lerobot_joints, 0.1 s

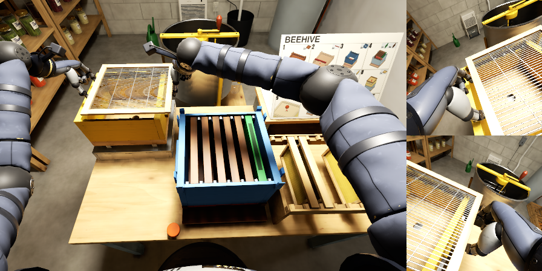R joints 82 8 -89 68 53 -57 77, 672 83 259, 1 30 -95, 100 -1 1, 41, tips 10 9 124, 13 86 126, 6 44 68, -10 41 60, -21 40 55. L joints 45 33 -6 71 48 -80 3, 669 371 259, 0 -31 -95, -100 -1 0, 47, tips 12 -4 125, 14 -90 126, 6 -44 74, -10 -40 66, -21 -39 59. Torso joints 701. Base. Camera 123 -2 703, 59 -2 -81, -3 -100 0
{"right_j1.pos": 82.4, "right_j2.pos": 7.5, "right_j3.pos": -89.2, "right_j4.pos": 68.1, "right_j5.pos": 53.4, "right_j6.pos": -57.3, "right_j7.pos": 76.9, "right_grip.pos": 42, "right_thumb_x.pos": 10.1, "right_thumb_y.pos": 9.3, "right_thumb_z.pos": 124.5, "right_index_x.pos": 12.6, "right_index_y.pos": 86.3, "right_index_z.pos": 125.6, "right_middle_x.pos": 6.1, "right_middle_y.pos": 43.5, "right_middle_z.pos": 68.3, "right_ring_x.pos": -9.8, "right_ring_y.pos": 40.6, "right_ring_z.pos": 60.3, "right_little_x.pos": -20.9, "right_little_y.pos": 40.0, "right_little_z.pos": 54.9, "left_j1.pos": 45.0, "left_j2.pos": 33.0, "left_j3.pos": -5.6, "left_j4.pos": 71.3, "left_j5.pos": 48.2, "left_j6.pos": -79.6, "left_j7.pos": 3.2, "left_grip.pos": 49, "left_thumb_x.pos": 12.2, "left_thumb_y.pos": -4.3, "left_thumb_z.pos": 124.5, "left_index_x.pos": 14.0, "left_index_y.pos": -89.5, "left_index_z.pos": 125.5, "left_middle_x.pos": 6.4, "left_middle_y.pos": -43.7, "left_middle_z.pos": 74.3, "left_ring_x.pos": -9.7, "left_ring_y.pos": -39.8, "left_ring_z.pos": 65.9, "left_little_x.pos": -21.3, "left_little_y.pos": -39.3, "left_little_z.pos": 59.3, "t1.pos": 701.3, "forward.pos": 0.0, "left.pos": 0.0, "turn_left.pos": 0.0}

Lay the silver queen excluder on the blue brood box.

{"right_j1.pos": 82.6, "right_j2.pos": 7.1, "right_j3.pos": -89.0, "right_j4.pos": 68.2, "right_j5.pos": 53.7, "right_j6.pos": -57.2, "right_j7.pos": 76.7, "right_grip.pos": 45, "right_thumb_x.pos": 15.1, "right_thumb_y.pos": 6.4, "right_thumb_z.pos": 124.4, "right_index_x.pos": 14.9, "right_index_y.pos": 85.9, "right_index_z.pos": 125.7, "right_middle_x.pos": 6.1, "right_middle_y.pos": 43.5, "right_middle_z.pos": 69.9, "right_ring_x.pos": -9.8, "right_ring_y.pos": 40.7, "right_ring_z.pos": 61.8, "right_little_x.pos": -20.4, "right_little_y.pos": 39.5, "right_little_z.pos": 55.6, "left_j1.pos": 45.0, "left_j2.pos": 32.8, "left_j3.pos": -5.8, "left_j4.pos": 71.7, "left_j5.pos": 48.5, "left_j6.pos": -79.8, "left_j7.pos": 3.5, "left_grip.pos": 40, "left_thumb_x.pos": 16.1, "left_thumb_y.pos": -12.7, "left_thumb_z.pos": 124.5, "left_index_x.pos": 16.0, "left_index_y.pos": -79.5, "left_index_z.pos": 125.5, "left_middle_x.pos": 6.4, "left_middle_y.pos": -43.7, "left_middle_z.pos": 72.3, "left_ring_x.pos": -9.7, "left_ring_y.pos": -40.3, "left_ring_z.pos": 63.9, "left_little_x.pos": -21.3, "left_little_y.pos": -39.3, "left_little_z.pos": 57.7, "t1.pos": 701.3, "forward.pos": 0.0, "left.pos": 0.0, "turn_left.pos": 0.0}
